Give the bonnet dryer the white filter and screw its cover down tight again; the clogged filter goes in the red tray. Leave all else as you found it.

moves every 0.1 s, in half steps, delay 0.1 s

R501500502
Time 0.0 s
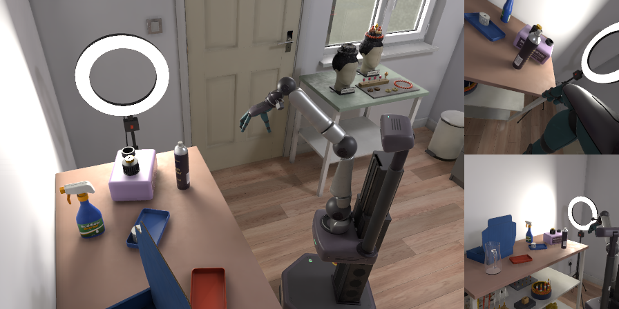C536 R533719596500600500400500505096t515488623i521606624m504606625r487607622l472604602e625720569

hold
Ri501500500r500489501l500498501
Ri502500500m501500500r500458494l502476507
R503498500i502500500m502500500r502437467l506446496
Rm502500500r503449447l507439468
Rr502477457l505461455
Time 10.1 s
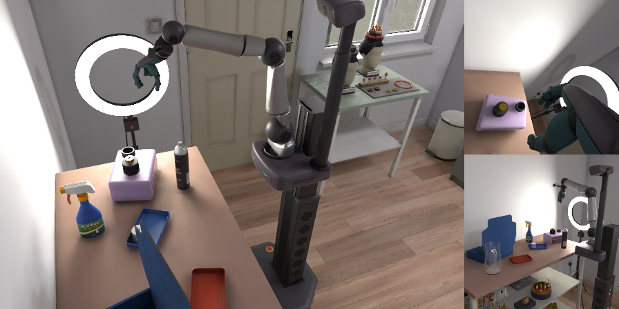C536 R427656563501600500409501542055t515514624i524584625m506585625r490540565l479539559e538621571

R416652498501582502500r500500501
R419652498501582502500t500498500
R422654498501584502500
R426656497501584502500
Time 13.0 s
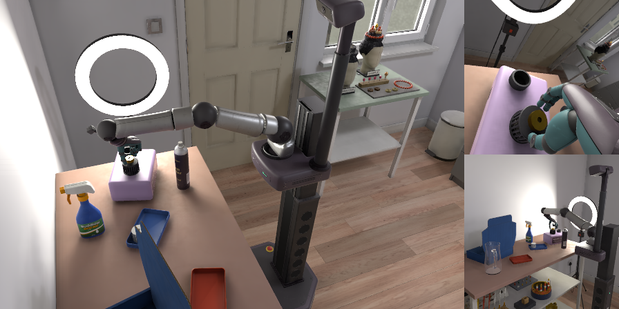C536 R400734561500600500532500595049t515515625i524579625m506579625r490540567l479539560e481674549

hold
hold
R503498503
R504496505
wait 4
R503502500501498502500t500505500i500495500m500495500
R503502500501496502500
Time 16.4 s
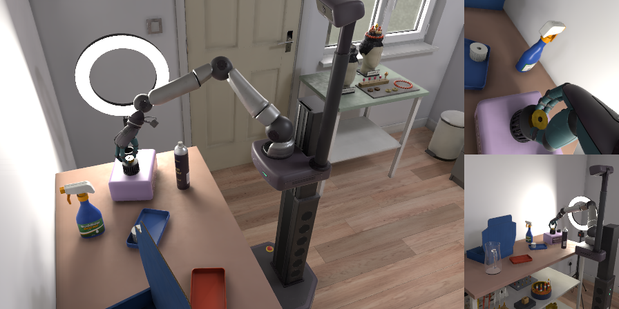C536 R400735561500600502440502420029t516525624i524568625m506569625r490542557l478541551e493659616

R503498503496370498500
R501498502497386500500
R501498502499420498500
R501498502499454498500
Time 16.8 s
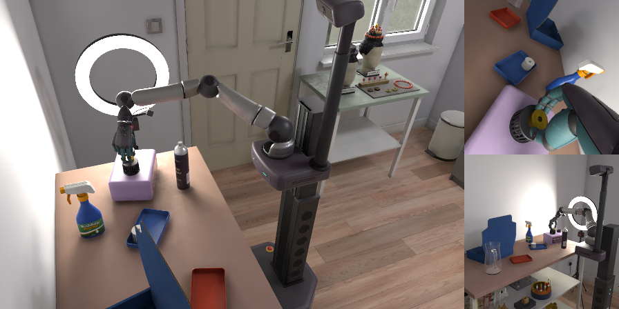C536 R400735561499600500507500400029t516525624i524568625m506569625r490542556l478542551e480678611

hold
hold
hold
Rt499527491m500486494r500501500
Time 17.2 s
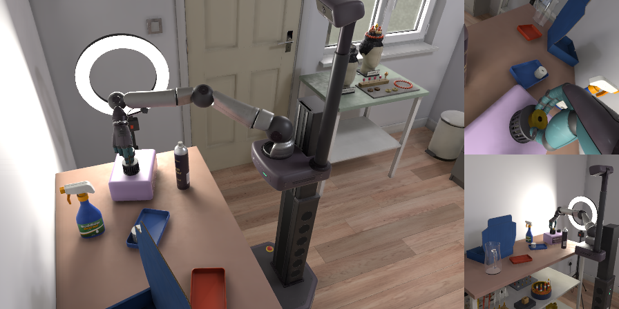C536 R400735561500600499527500404029t516525624i524569625m506569625r490542556l478542551e476683604

Rt499523493i498488497m500488495
Rt499510498i499495499m500495498
R503498503502506499500t500499500i500501500m500501500r500499500
R504498502502512499500t500497500i500503500m500503500
R504500502502518499500t500496500i500505500m500504500
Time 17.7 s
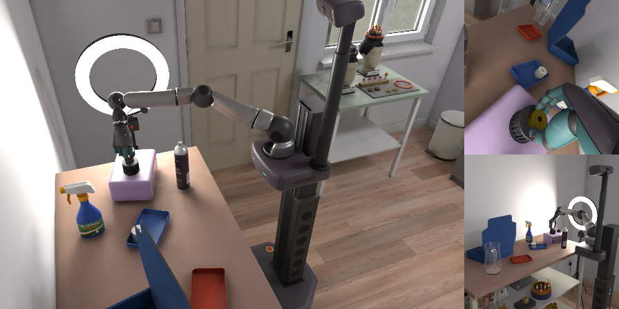C536 R400734561500600500526500403032t516523624i524570626m507571625r490542556l478542551e476683604

R505500503500532500500t499491500i500509500m500509500r500498502l500499503
R507500502500550500500i500507500r500499506e536468564
R505498503500582500500t499495500m500504500r500499506l501498506
R505498503498614501500l500499504
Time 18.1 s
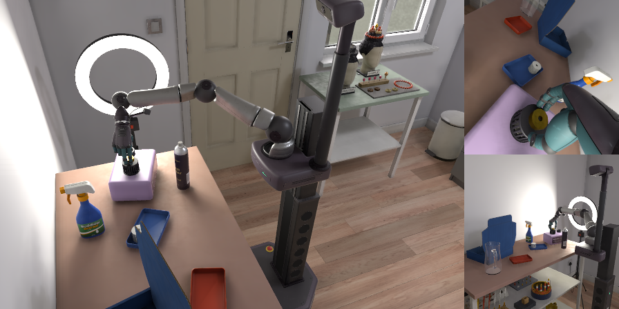C536 R400735562500600501508501400049t515515624i524578626m507579625r490540560l478540553e479680609

R505494503498636501500r500500502l500500503
R505494503498648501500t500501500r500500502l500500502
R504492502498648501500r500500502
R500492500498644501500r500500502
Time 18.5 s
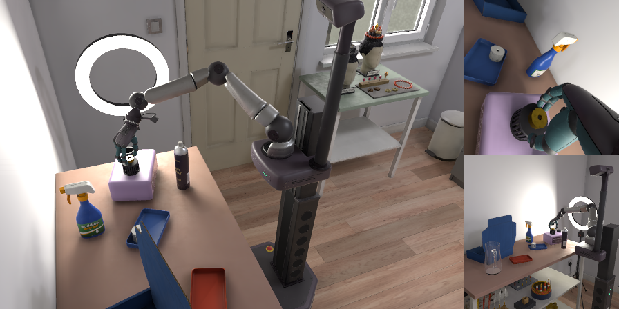C536 R400734562501600501442501419049t515515624i524579625m507579625r490540564l478540558e491664619

R500490500500636503500r500500502l501500501
R500490500500628503500l501500501
R500488500501622504500
R500488500501620504500
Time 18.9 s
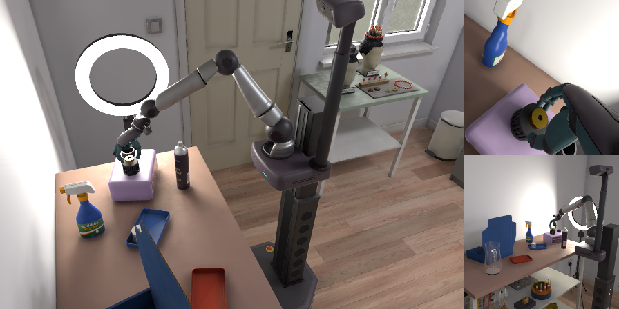C536 R401735562503600500403503477049t515515624i524579625m507579625r490540566l479539559e500642597

R500490500501620504500
R502494499501628504500e506518326
R503494497504638505500
R503496497505648503500
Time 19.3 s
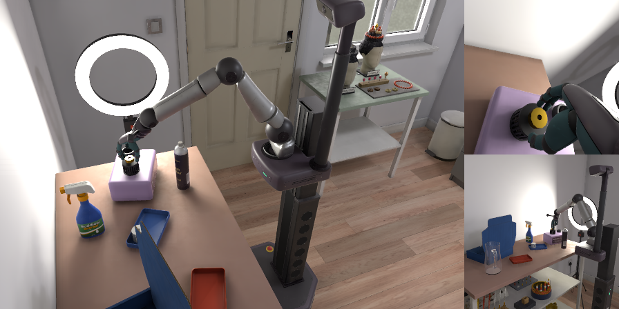C536 R401735562502600498409502541049t515515624i524579625m507579625r490540566l479539559e503638568

R503498497505652503500
R503498497504654502500
R503498497503652500500
R503498497502640499500
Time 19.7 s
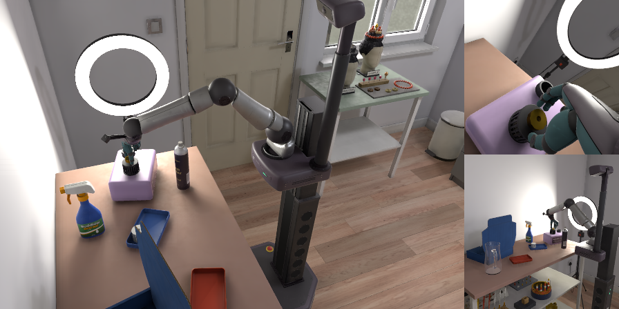C536 R400735562499600499476501597049t515515624i524579625m507579625r490540566l479539559e494654547

R503500497503620497500
R504500499500584497500
hold
hold
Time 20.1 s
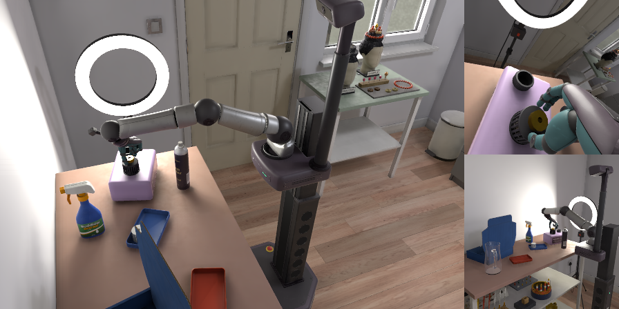C536 R400735562499600500527500596049t515515624i524579625m507579625r490540566l479539559e484669547

hold
R503498500502502499500
hold
hold
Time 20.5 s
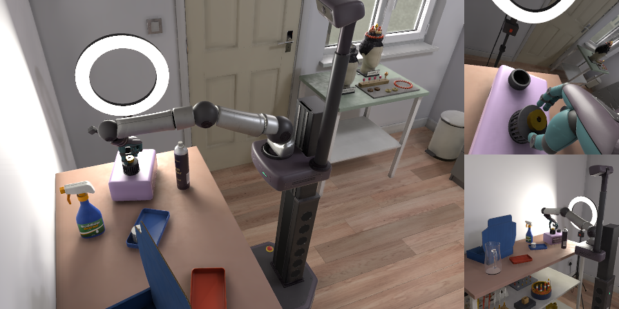C536 R401735562500600500532500595049t515515624i524579625m507579625r490540566l479539559e482673548

hold
R501498502498498501500t500503500i500496500m500497500
R501498502498496501500t500505500i500495500m500495500
R501498502498494501500i500495500m500495500
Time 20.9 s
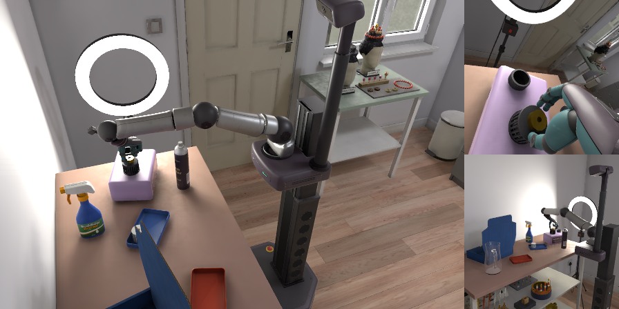C536 R400735562500600500532500595046t515517624i524577626m507577625r490540566l479539559e481673548

R501498502500492500500t500504500i500494500m500495500
R503498500500492500500t500504500i500494500m500495500
R503498500500488500500t500504500i500494500m500495500
R504498502500478500500t500499500i500494500m500495500
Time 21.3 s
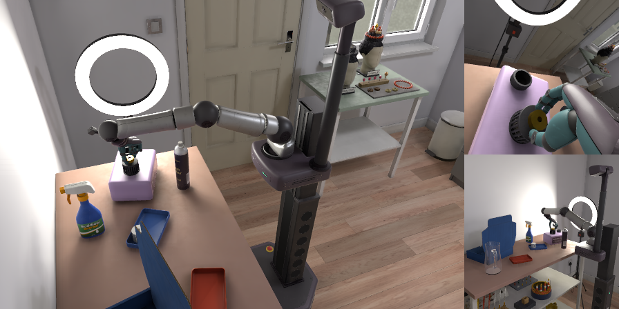C536 R400735561500600500528500596034t515521624i524570626m507571625r490540566l479539559e482672548

R506498500500462500500i500499500m500495500e529452494
R504498499500430500500t500506499i499497499m500499499
R503498497498400501500t500517496i499493498m500496498r500500497l500500498
R503498497500376500500t501524494i498488497m499491497
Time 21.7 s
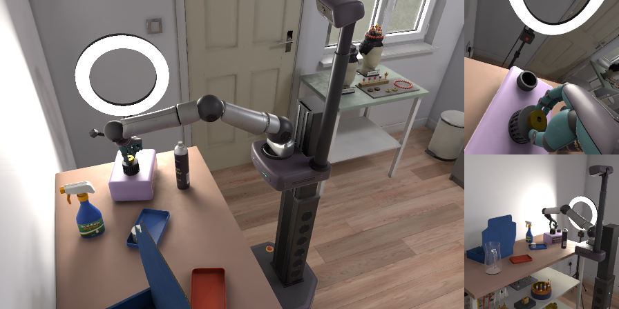C536 R400735562500600500505500600032t516521624i524569626m506568625r490540566l479539559e486665547

R504496499500366500500t501523494i498486496m499489496r500500497l501500497
R503494500500360500500t502523494i498485496r500500497
R501494502498360501500m500489496l501501498
R500492500498360501500r500500497l500500498
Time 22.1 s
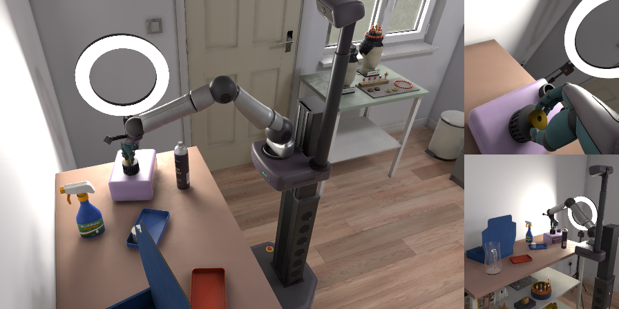C536 R400735562501600500439501579029t516524624i524569626m506567625r490540562l479539556e498648550

R500492500498362501500r500500497l500500498
R500490500500366503500e504468668
R501490502498374504500r500501497l500501498
R503490503497378503500
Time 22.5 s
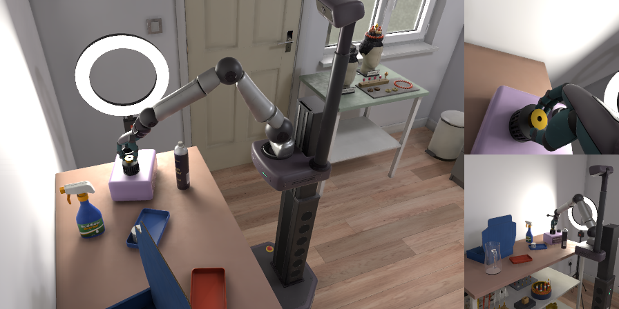C536 R400735562502600501402502518029t516524624i524569626m506567625r490540559l479540554e503638568

R503490503497380503500
R503492503496376501500t501522494r500501499l500501499
R504494505496370501500
R507496505496366501500
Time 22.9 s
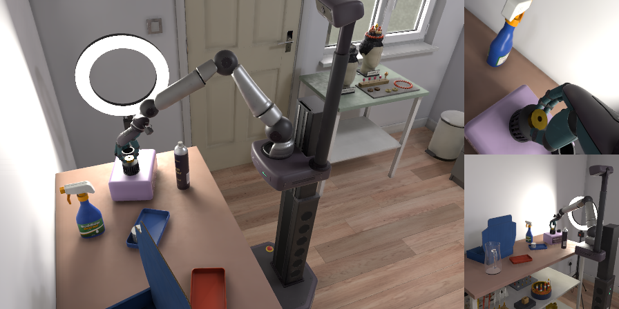C536 R400735561501600502415502447029t515524624i524569626m506568625r490542557l478541552e498648606

R507498505496362501500r499501499l500501499
R508498503494360500500
R508498503496360498500
R507498502497370497500
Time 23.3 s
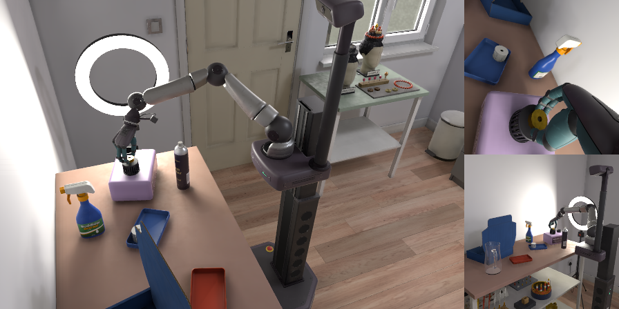C536 R400735561499600502464501407029t514524624i524568626m506568625r490542556l478542551e490664618

R505498503497386497500
R507498502497420497500t503521494i499486496m500490496
R507498502499454498500t503515496i499489497m500492497r500501499
hold
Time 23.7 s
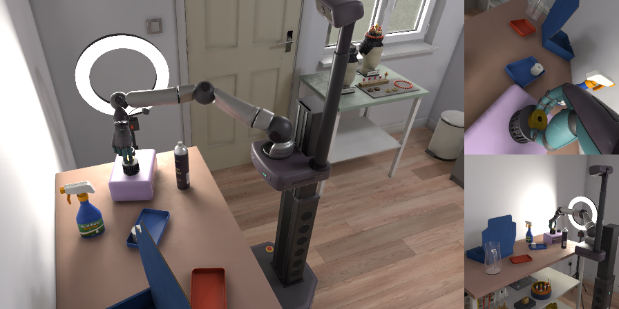C536 R400735561500600500524500403029t514524624i524568626m506568625r490543556l478542551e477682605

R507498505t503518496i498488497m500491497r500501500
Rt504521494i498487496m500490496
Rt504523493i498486496m500489496
Rt504520495i499488497m500491497
Rt501508499i500495499m500496499
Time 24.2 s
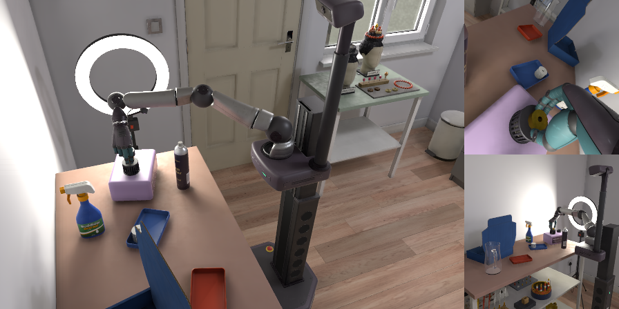C536 R400735561500600500527500404029t514524624i524568626m506568625r490543556l478542551e476683604

R505498503502506499500t500499500i500501500m500501500
R505498503502512499500t500497500i500503500m500503500
R505500503500518500500t501495500i500505500m500504500
R505500503500534500500t501491500i500510500m500509500r500498503l501498502
